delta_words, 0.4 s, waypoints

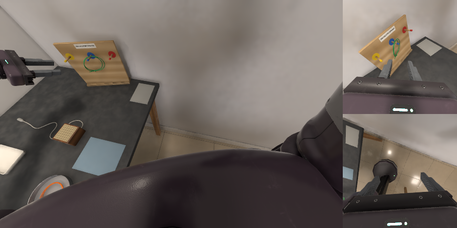R 264 62 352, 0 100 0, 98 0 22, 110. L -461 295 381, 49 52 70, 64 32 -69, 40. Base. Camera 1329, 0 86 50, 100 0 0

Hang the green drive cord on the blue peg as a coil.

done
